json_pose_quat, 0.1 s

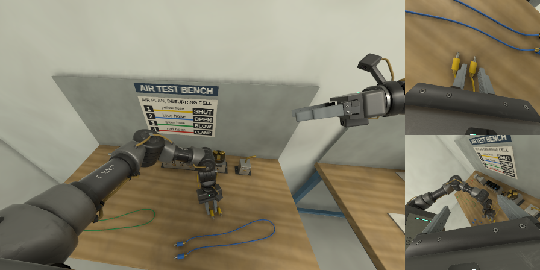R 455 -204 547, 21 88 -44, 82 -40 -41, 110. L 395 -7 23, -41 -17 -90, -38 92 0, 26. Base. Camera 134 8 737, 75 8 -66, 11 -99 0
{"right": {"position": [0.455, -0.204, 0.547], "rotation": [0.418, -0.769, -0.355, -0.327], "gripper": 0.110}, "left": {"position": [0.395, -0.007, 0.023], "rotation": [0.223, 0.191, -0.955, 0.043], "gripper": 0.026}, "base": [0.000, 0.000, 0.000]}

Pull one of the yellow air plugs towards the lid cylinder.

{"left": {"position": [0.392, -0.007, 0.016], "rotation": [0.221, 0.191, -0.956, 0.043]}}
